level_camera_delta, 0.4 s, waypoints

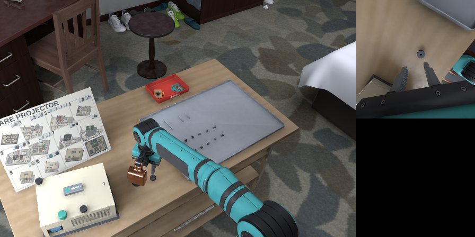R -61 1135 811, -1 100 -1, 96 1 -29, 40. Camera 1216, 4 72 70, 100 -6 0

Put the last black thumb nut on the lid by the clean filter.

R523547505501500499500
